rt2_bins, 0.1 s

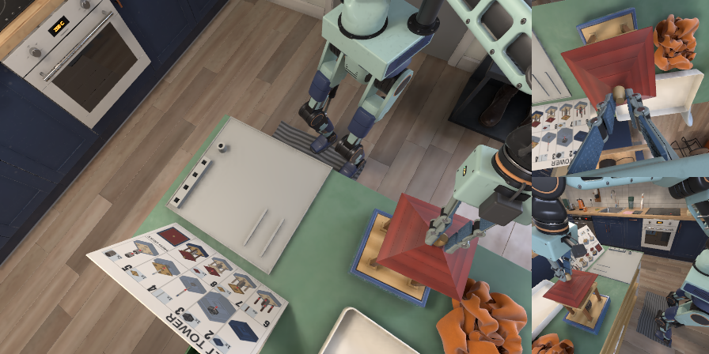R 437 559 331, 32 14 -94, -41 91 0, 21. Base. Camera 679 473 879, -13 -35 -93, -78 62 -13

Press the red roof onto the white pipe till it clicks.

0 128 128 128 128 128 128 255 128 128 128
